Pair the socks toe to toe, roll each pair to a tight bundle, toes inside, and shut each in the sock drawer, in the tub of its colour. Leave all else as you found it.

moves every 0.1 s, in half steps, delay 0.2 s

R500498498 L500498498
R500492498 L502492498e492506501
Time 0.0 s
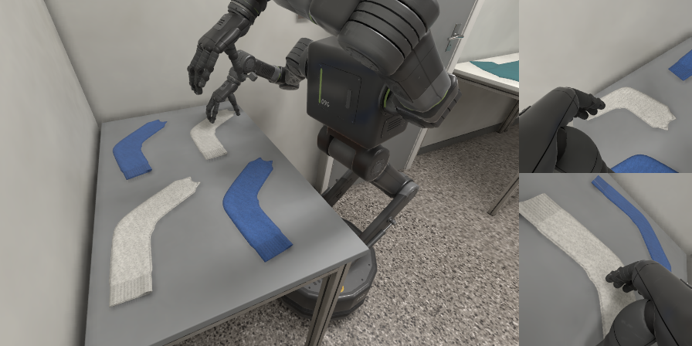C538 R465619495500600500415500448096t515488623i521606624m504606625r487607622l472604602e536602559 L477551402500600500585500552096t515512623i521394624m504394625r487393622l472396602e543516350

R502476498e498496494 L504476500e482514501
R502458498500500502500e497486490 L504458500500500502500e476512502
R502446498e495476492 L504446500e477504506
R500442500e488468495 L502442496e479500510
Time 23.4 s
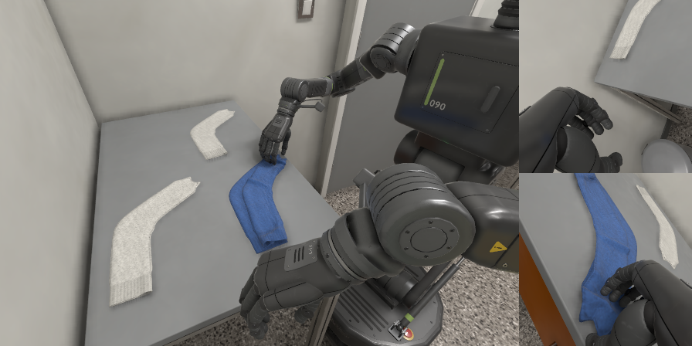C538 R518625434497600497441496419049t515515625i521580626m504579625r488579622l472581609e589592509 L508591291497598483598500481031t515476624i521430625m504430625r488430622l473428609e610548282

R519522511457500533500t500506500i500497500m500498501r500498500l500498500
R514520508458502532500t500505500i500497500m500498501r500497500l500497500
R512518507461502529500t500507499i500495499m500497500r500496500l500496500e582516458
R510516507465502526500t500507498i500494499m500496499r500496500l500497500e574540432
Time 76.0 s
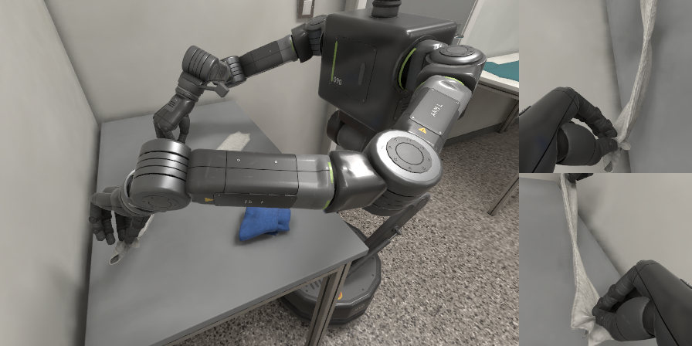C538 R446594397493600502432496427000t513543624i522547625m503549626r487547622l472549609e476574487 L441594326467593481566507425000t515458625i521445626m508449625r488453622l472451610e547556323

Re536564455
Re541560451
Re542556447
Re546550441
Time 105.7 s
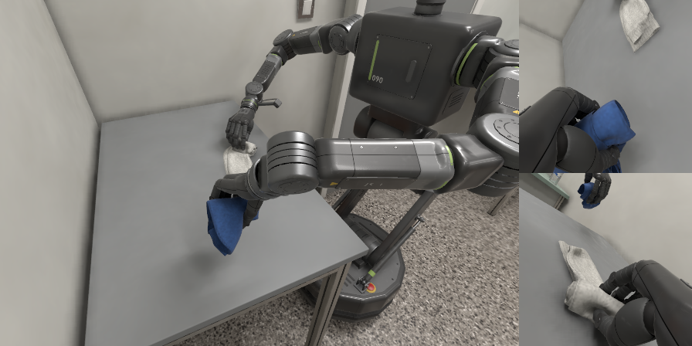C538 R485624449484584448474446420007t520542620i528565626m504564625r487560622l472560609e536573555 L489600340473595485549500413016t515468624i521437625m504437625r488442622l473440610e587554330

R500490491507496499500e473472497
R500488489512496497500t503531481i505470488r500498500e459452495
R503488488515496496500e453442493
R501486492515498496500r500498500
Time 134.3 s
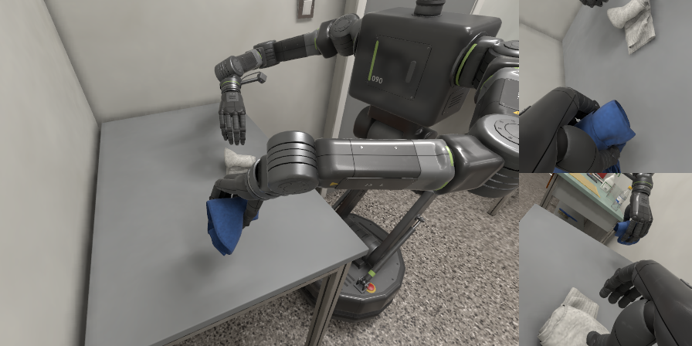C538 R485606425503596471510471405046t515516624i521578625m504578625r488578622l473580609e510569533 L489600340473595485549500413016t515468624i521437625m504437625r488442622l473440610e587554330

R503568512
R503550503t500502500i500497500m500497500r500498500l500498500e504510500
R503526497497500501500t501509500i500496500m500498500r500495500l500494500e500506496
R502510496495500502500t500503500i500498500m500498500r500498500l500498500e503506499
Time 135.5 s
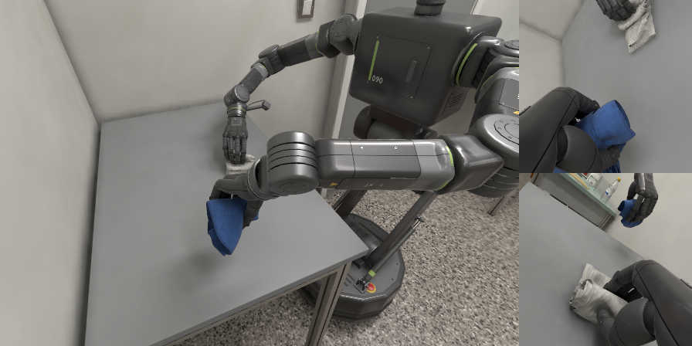C538 R486623426501592460503460408008t516545618i521567624m504568624r488569621l473570609e515576536 L489600340473595485549500413016t515468624i521437625m504437625r488442622l473440610e587554330

R503502497480500500500t504525486i500475491m501487496r500494500l500496500
R502504495477500499500t504526486m501486496r500494499l500497500
R502504495470500498500t504527484i498474490m500486495r500494499l500497500
R504504495466500498500m500486495
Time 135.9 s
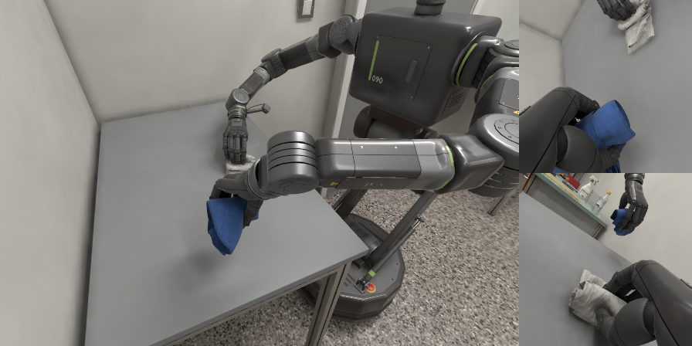C538 R486623425501586449503449414006t517545619i522566625m504566625r488565623l473564609e519582537 L489600340473595485549500413016t515468624i521437625m504437625r488442622l473440610e587554330

R503502497474500500500t504527484i499472489m500485494r500495499l500498500
R502496495489500500500
R502484486517498501500l500498500
R506472476539498502500t505528483m502486494r501496499
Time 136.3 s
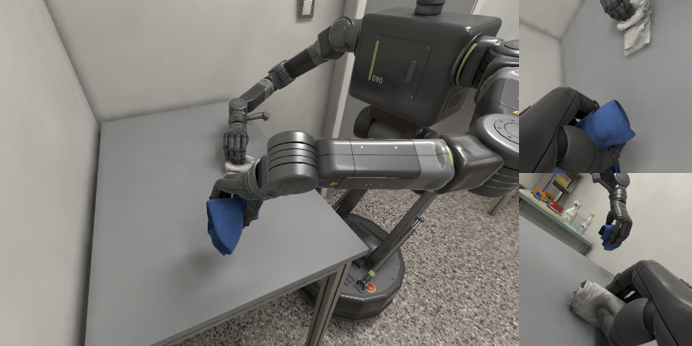C538 R486624424502575434502434425005t516545619i515566625m503565625r487562622l472561609e526591535 L489600340473595485549500413016t515468624i521437625m504437625r488442622l473440610e587554330

R505462474551498503500
R505464474558498501500t504529483i505473490
R506468472563498501500
R504472471565500502500t503530482i502473489m500486494
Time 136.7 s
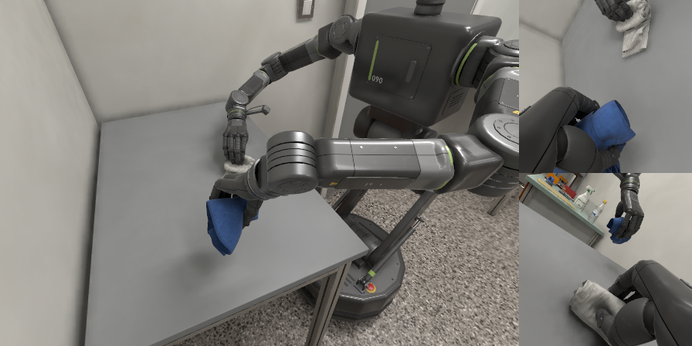C538 R486620420502589455505455411005t517544620i516565625m504564625r488560622l472560609e511575532 L489600340473595485549500413016t515468624i521437625m504437625r488442622l473440610e587554330

R505476463575500504500t502531481i497473489r500497500l500499500
R504480456591498507500t501532480m500485494r500497500l500498500
R506486446603498508500r500497500
R507496444608496508500t501532482i488480492r500497499l500498500
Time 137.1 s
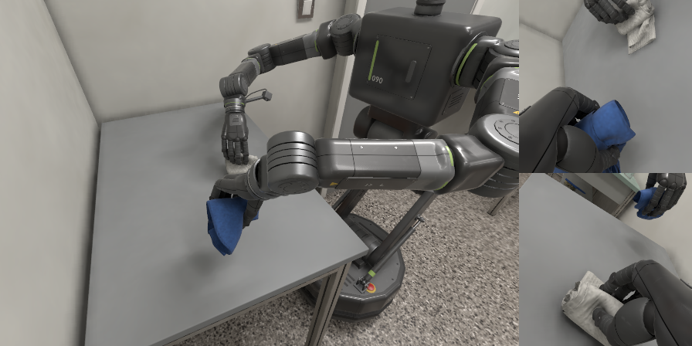C538 R487616416501600501506501400004t520543621i531561625m504563625r488559622l472559609e498569510 L489600341473595485549500413016t515468624i521437625m504437625r488442622l473440610e587554330

R509506445601496509500t501529484i488483493m500486495
R510516452584496508500t501527486i490483493m500488495r500498500
R513524460559496506500t502522489i494481493m500489496r500498500l500499500
R511530470530496502500t502518493i497483494m501490497
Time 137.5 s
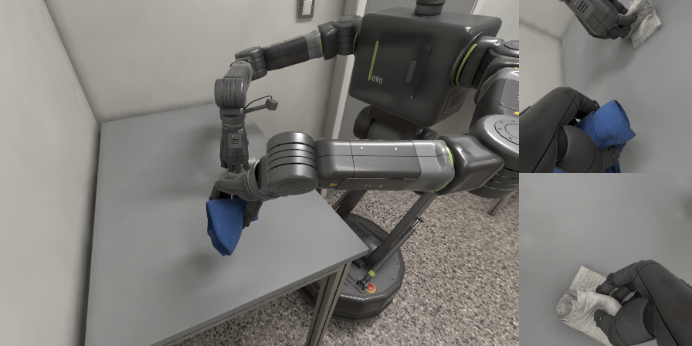C538 R487615408495576565505565424002t516544621i524562626m504561625r488556621l472557609e496561467 L489600340473595485549500413016t515468624i521437625m504437625r488442622l473440610e588554330

R506526481t502516493i497484494m501491497
R503514493t501507498i498490497m501495498r500503500l500503500
R503500499498498499500t500494501i499498499m501501499r500507500l500507500
R502492496t499487502i500503499m500504499r500509500l500509500
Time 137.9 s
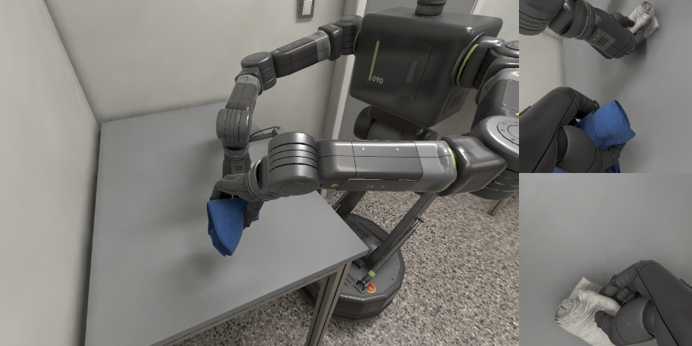C538 R488620403493561579505579439003t516542622i522562626m503560626r488554622l472556609e501563455 L489600340473595485549500413016t515468624i521437625m504437625r488442622l473440610e588554330

R502490490i499502500m500503500
R504490480t500487501i499507500m500506500r500507500l500507500
R505490474t500494500i500504500m500503500r500504500l500504500
R505490467t500496500i500505500m500505500r500505500l500505500
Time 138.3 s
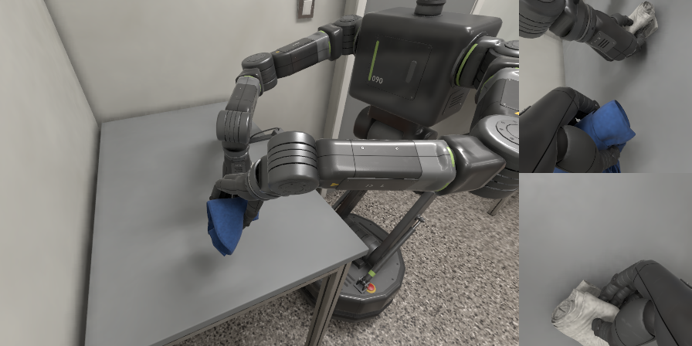C538 R488619401492562578506579439018t515530624i521564626m504564625r488563622l472565609e502562453 L489600340473595485549500413016t515468624i521437625m504437625r488442622l473440610e588554330

R504488465
R505482463i500501500m500502500
R504474476489500500500t500496500i500504500m500504500r500504500l500504500
R501462498469500497500t500492500i500508500m500508500r500509500l500509500
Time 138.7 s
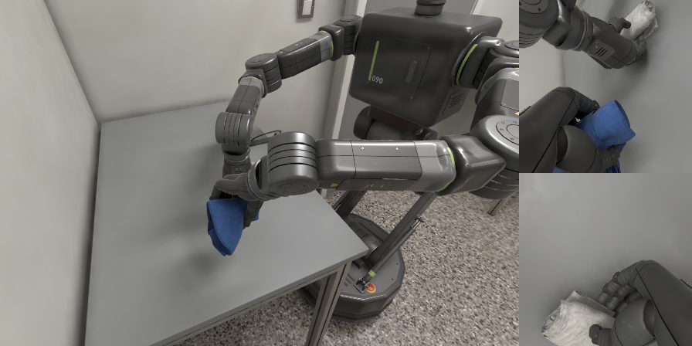C538 R489617394492562578506579439029t515525624i521569626m504569625r488569622l472571609e506560445 L489600340473595485549500413016t515468624i521437625m504437625r488442622l473440610e588554330

R497452521451500496500r500508500e442494608
R497450538435500494500e439504650
R497454551423502492500
R496462559413502490500
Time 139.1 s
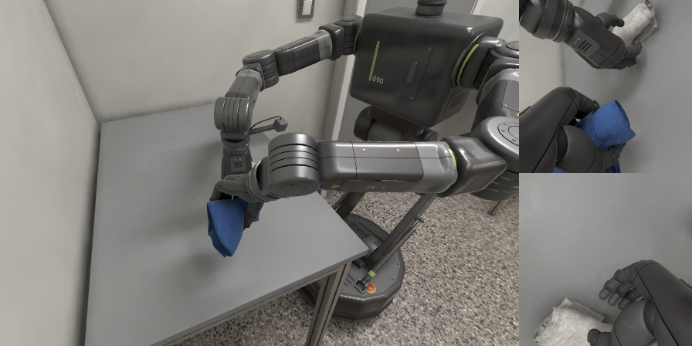C538 R489610393493578562508563422043t515518624i521576626m504576625r488577622l472579609e497559463 L489600340473595485549500413016t515468624i521437625m504437625r488442622l473440610e588554330

R495470566408502490500
R495476566408500490500
R496480564413500490500
R495484550433502493500
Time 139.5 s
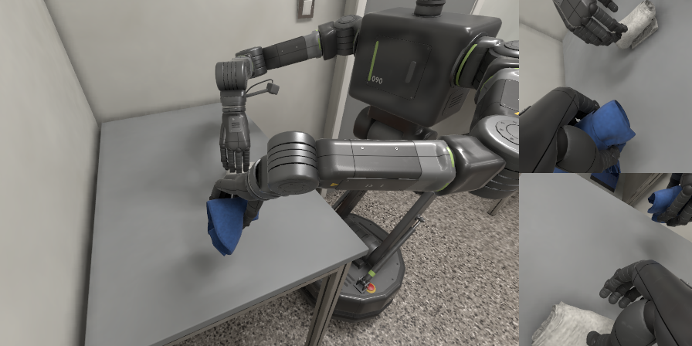C538 R488604402499600508509508401045t515517624i521577626m504577625r488578622l472580609e497569502 L489600340473595485549500413016t515468624i521437625m504437625r488442622l473440610e588554330

R497492527465502496500
hold
hold
hold
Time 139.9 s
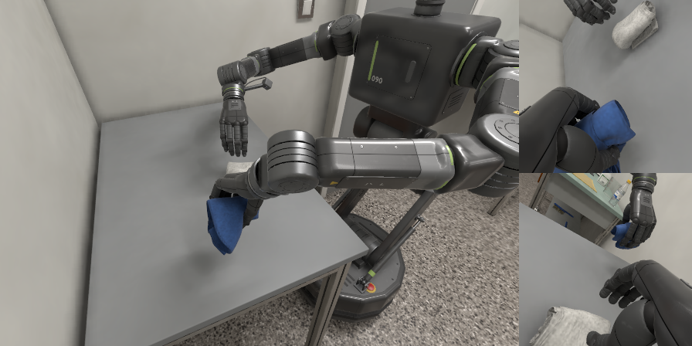C538 R488602409503595470509470405045t515517624i521577626m504577625r488578622l472580609e503573519 L489600341473595485549500413016t515468624i521437625m504437625r488442622l473440610e587554330

R504498502
hold
hold
hold
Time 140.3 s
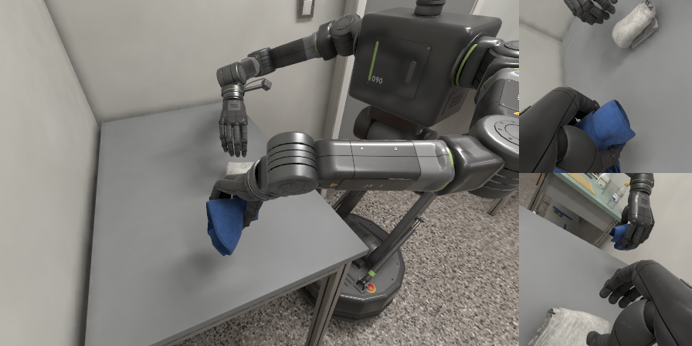C538 R487602409503595470509470405045t515517624i521577626m504577625r488578622l472580609e503573519 L489600340473595485549500413016t515468624i521437625m504437625r488442622l473440610e588554330

hold
hold
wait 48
R502498520503518499500t500504500i500497500m500497500r500497500l500497500 L501496513502498496500
R500500544505540498500t500505500i500495500m500495500r500495500l500495500 L501496529505498493500
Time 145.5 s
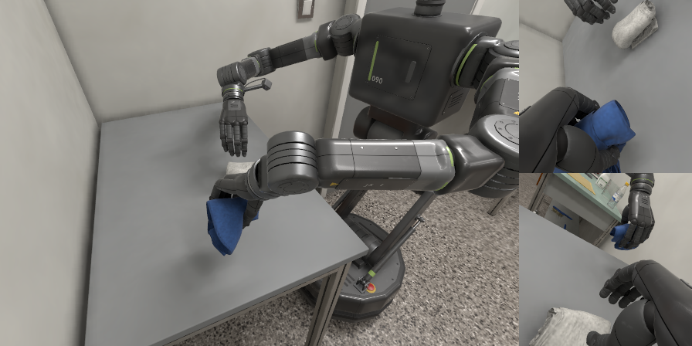C538 R487602409503596471509470405045t515517624i521577626m504577625r488578622l472580609e503573519 L489600340473595485549500413016t515468624i521437625m504437625r488442622l473440610e587554330

R500502565508558497500i500495500m500495500r500495500l500495500 L500496544507496490500
R500502574508568497500t501512498i500494499m500498499 L501498548507494488500
R501504579509574495500t500501500i500499500m500499500 L499498552508494486500
R499504578509576495500 L498498554511494485500
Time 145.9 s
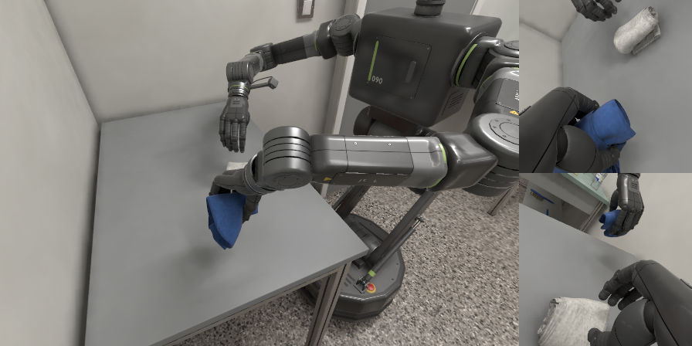C538 R487603418497597475481474405035t515522624i521572626m504572625r488573622l472575609e508568531 L489600346479597487551500414016t515468624i521437625m504437625r488442622l473440610e585554332

R497504577505572498500 L498496556511494485500
R498508580500568504500 L498498556511494485500
R498516589490562518500 L499498552508494486500
R501524592483554530500 L500498544507494488500
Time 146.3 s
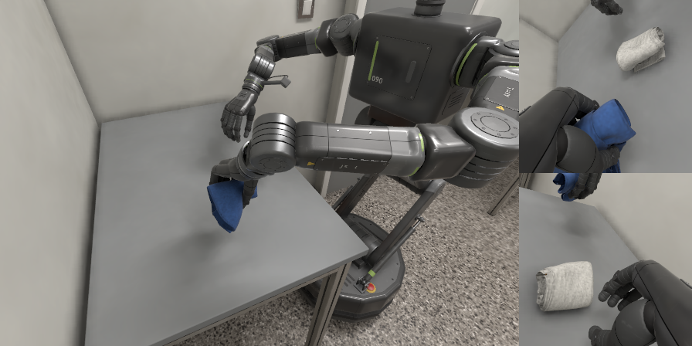C538 R486604434488598483437479425033t515523624i521571625m504572625r488572622l472574609e514564541 L488600357489599493554500416016t515468624i521437625m504437625r488442622l473440610e580553336

R503526589478544534500 L500496539507494490500e482492516
R504524576479536532500 L500496535507496490500e484492517
R503516549485524524500 L500498524505498493500e488494512
R502506520
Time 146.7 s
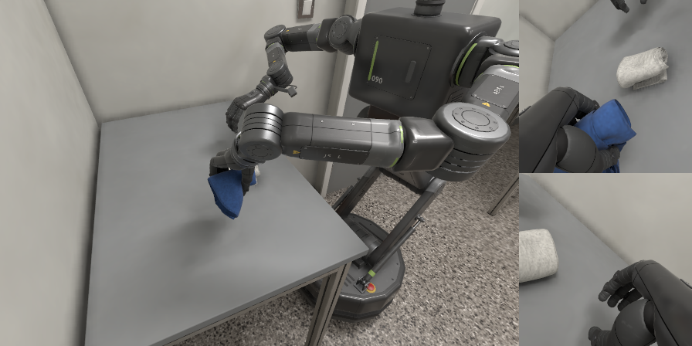C538 R485609452464591479421458454034t515522624i521571626m504572625r488572622l472574609e523557551 L488600367498600498558500418016t515468624i521437625m504437625r488442622l473440610e577552339

hold
hold
hold
hold
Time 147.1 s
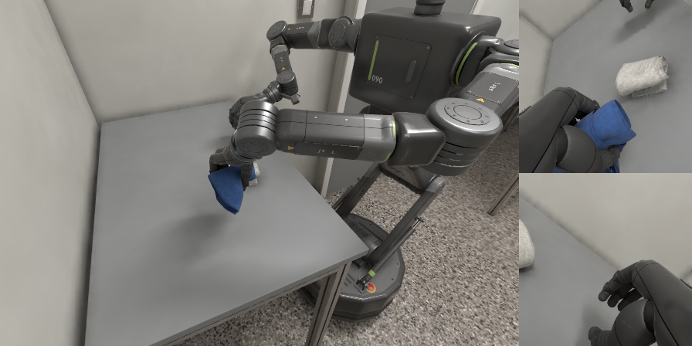C538 R484610456455587478422450463034t515522624i521571626m504572625r488572622l472574609e523557552 L488600369500600500558500419016t515468624i521437625m504437625r488442622l473440610e576552340

hold
R501496498
hold
hold
hold
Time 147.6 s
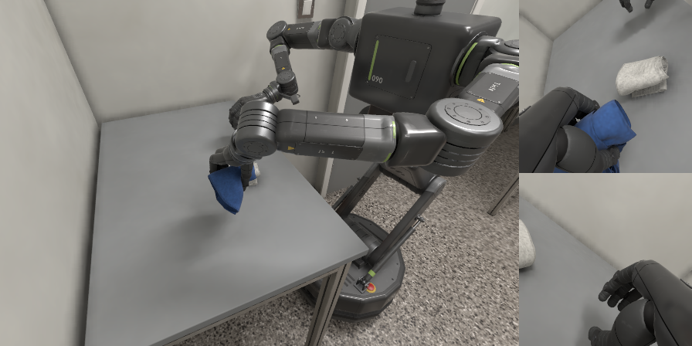C538 R484610456455587478422450462034t515522624i521571626m504572625r488572622l472574609e523557552 L488600369500600500558500419016t515468624i521437625m504437625r488442622l473440610e576552340

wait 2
B499501500
B498501500
R503498499 B496502500
B495503500
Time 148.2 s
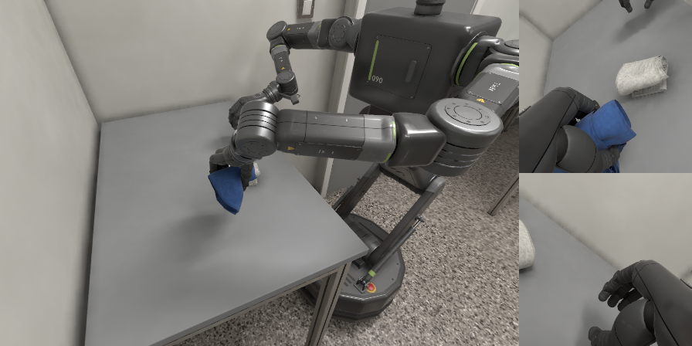C538 R485610456455587478422450462034t515522624i521571626m504572625r488572622l472574609e524557552 L488600369500600500558500419016t515468624i521437625m504437625r488442622l473440610e576552340

B493504499
B493504499
B492504499
B492504500
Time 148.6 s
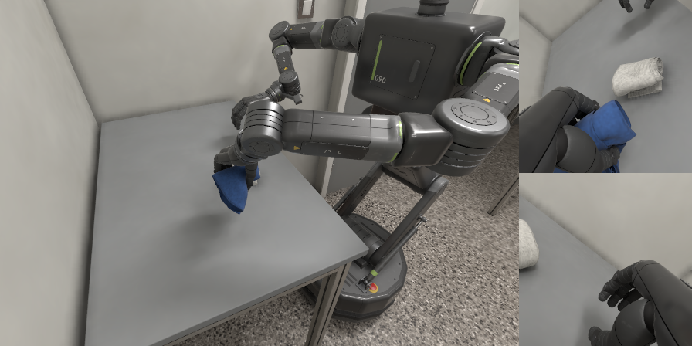C538 R488610457455587479422450463034t515522624i521571626m504572625r488572622l472574609e527557552 L491600369500600500558500418016t515468624i521437625m504437625r488442622l473440610e579552340

B491505500
R503496499499500502500 B491505500
B491505499
B491505499
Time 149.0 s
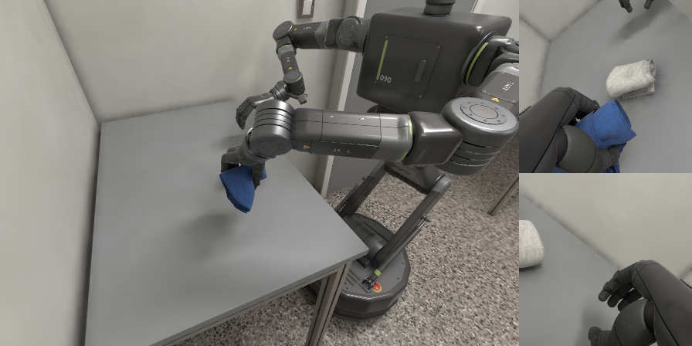C538 R492610457455587478422450463034t515522624i521571626m504572625r488572622l472574609e531557553 L495600370500600500558500418016t515468624i521437625m504437625r488442622l473440610e583552340

B491504499
B492504500
R502498501 B493504500
B494503499
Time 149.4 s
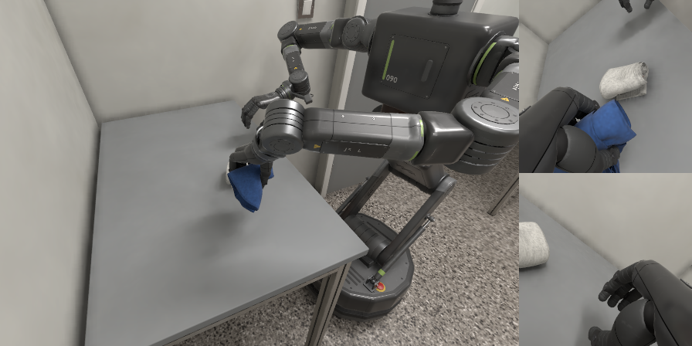C538 R496610458455586478422450463034t515522624i521571626m504572625r488572622l472574609e536557553 L499600371500600500558500418016t515468624i521437625m504437625r488442622l473440610e587552341

B496502499
B497502500
hold
hold
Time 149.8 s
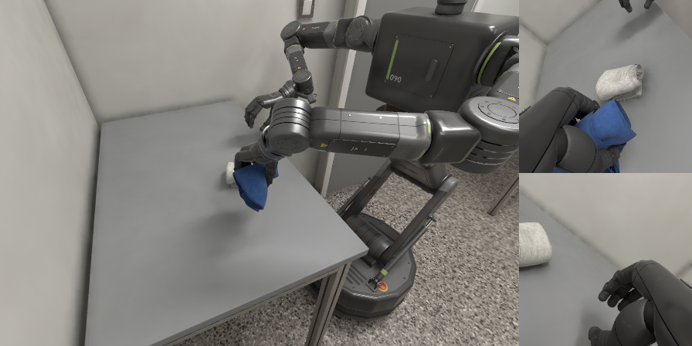C538 R498610458455586478422450463034t515522624i521571626m504572625r488572622l472574609e538557554 L502600371500600500558500418016t515468624i521437625m504437625r488442622l473440610e589552341

B499500500
B498501500
B497502500
L504496500 B495503499
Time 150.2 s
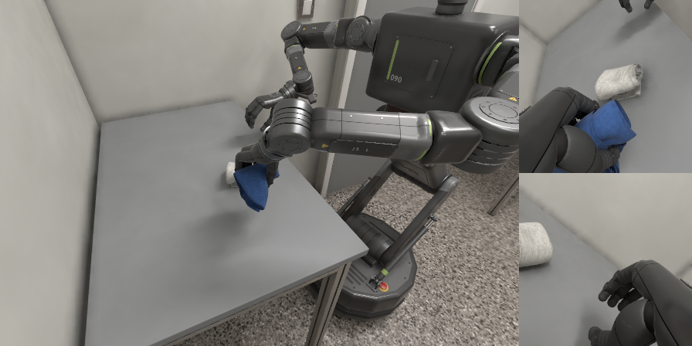C538 R499610458455587478422450463034t515522624i521571626m504572625r488572622l472574609e539557554 L502600371500600500558500418016t515468624i521437625m504437625r488442622l473440610e590552341

B494503499
B493504500
B492504500
B492504499
